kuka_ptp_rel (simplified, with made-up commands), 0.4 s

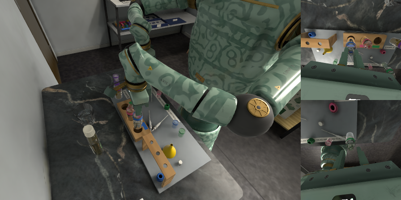R joints 67 50 -75 126 122 -124 106, 332 -202 147, -20 -4 -98, 20 -98 0, 36. L joints 80 17 -77 85 113 -119 97, 504 55 174, -1 1 -100, -16 -99 0, 17. Torso joints 322. Base. Camera 645 369 607, -35 -57 -74, -88 47 6

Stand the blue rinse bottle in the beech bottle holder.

L: PTP_REL {A1 -0.99, A2 -0.14, A3 -0.09, A4 -0.48, A5 -1.46, A6 0.93, A7 -0.90}
L: GRIP(12.6)
